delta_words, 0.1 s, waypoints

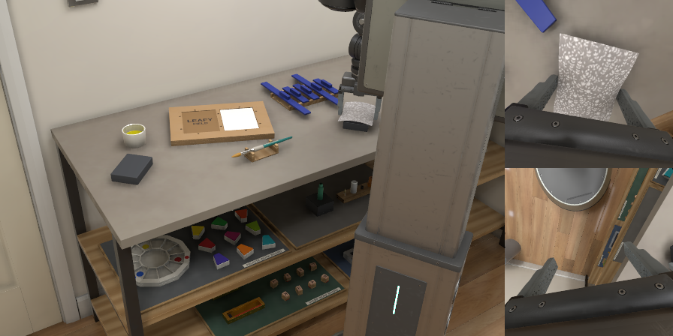R 498 715 1315, 0 100 0, -88 0 48, 110. L 321 827 1571, 0 100 0, 96 0 -30, 97. Base. Camera 1661, 0 55 84, 100 0 0

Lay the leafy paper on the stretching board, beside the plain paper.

R right 0 L up 1 tipaway 0 close 2 B500500500
